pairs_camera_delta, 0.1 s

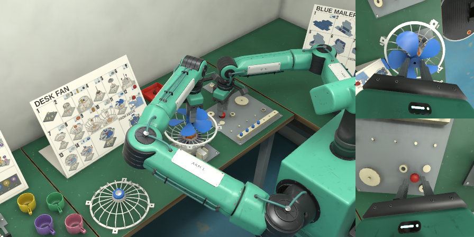R 185 -35 1766, -1 76 65, -54 55 -64, 36. L 47 -9 1536, -2 75 66, 28 63 -72, 29. Base. Camera 1168, 1 -76 -65

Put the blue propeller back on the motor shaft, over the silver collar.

R: position x=+0 y=+0 z=+0 | L: position x=+0 y=+3 z=+2 rotation rx=-0.2 ry=+7.1 rz=+6.2 grip=-29 | base forward=+0 left=+0 turn_left=+0.0
